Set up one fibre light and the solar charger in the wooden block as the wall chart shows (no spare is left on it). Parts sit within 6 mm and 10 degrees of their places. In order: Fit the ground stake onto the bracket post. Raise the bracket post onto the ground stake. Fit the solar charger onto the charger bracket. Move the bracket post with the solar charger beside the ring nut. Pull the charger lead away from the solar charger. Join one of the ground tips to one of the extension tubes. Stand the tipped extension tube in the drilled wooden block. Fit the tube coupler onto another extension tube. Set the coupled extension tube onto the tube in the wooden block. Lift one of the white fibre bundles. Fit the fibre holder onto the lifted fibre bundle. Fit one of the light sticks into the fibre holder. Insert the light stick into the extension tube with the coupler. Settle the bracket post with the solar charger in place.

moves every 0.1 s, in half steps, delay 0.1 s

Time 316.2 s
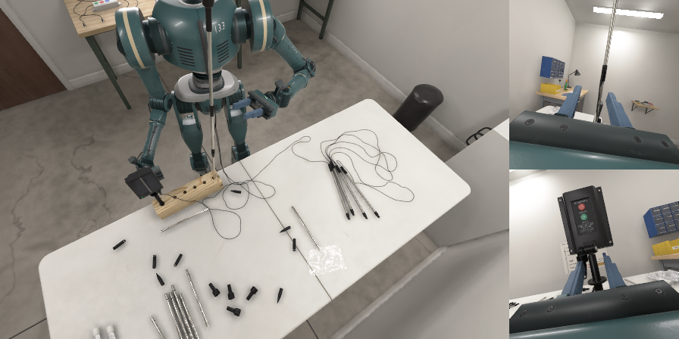C561 R410715346543453423413501451040e403709455 L494651387427470439435504576046e568687485

R488514523
R484518530500500500511
R477524538
R470516545505496503513
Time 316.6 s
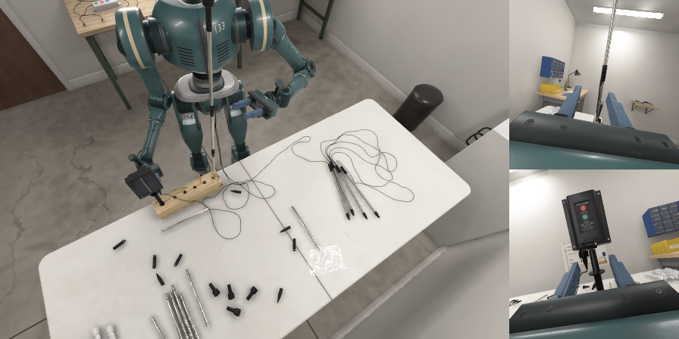C561 R407718352543453423413501451055e402708458 L494651387427470439435504576046e568687485

R458500546512492508500
R451482547516488513500
R447472548519486513500
R460474537516488510500
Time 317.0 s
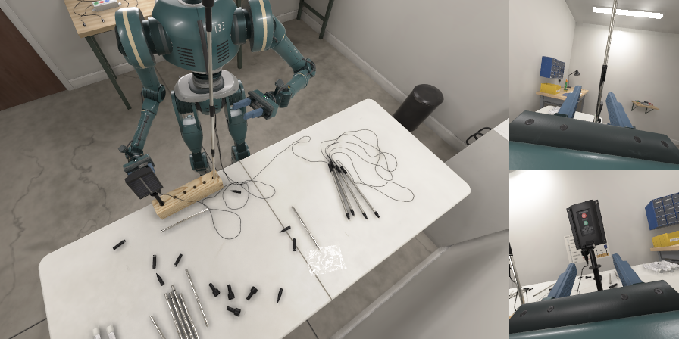C561 R397715362552466422417500444066e391705471 L494651387427470439435504576046e568687485

R482486518
hold
hold
hold
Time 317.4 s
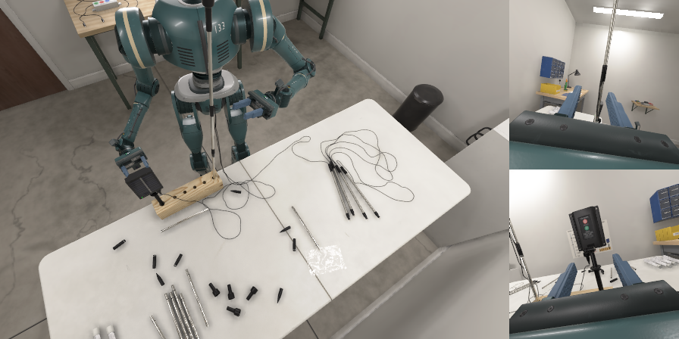C561 R395714364555470422419500442066e387703474 L494651387427470438435504576046e568687485

hold
hold
hold
hold
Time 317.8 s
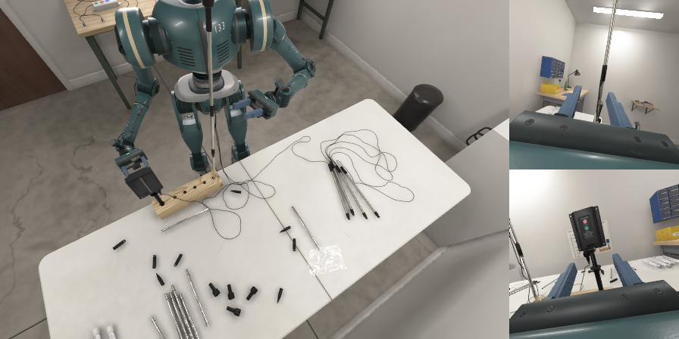C561 R395714364555470422418500442066e387703473 L494651387427470439435504576046e568687485

hold
hold
hold
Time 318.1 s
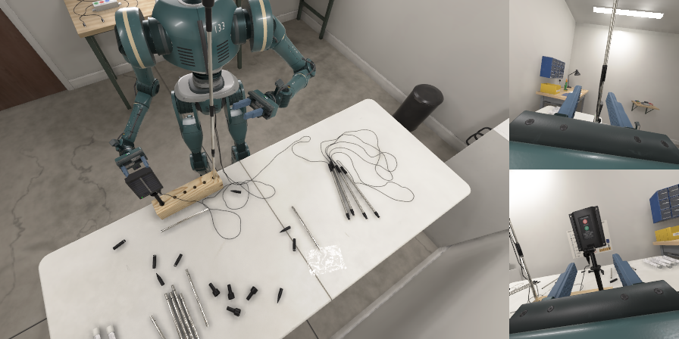C561 R395714364555470422418500442066e388703473 L494651387427470439435504576046e568687485

hold
hold
hold
hold
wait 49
done
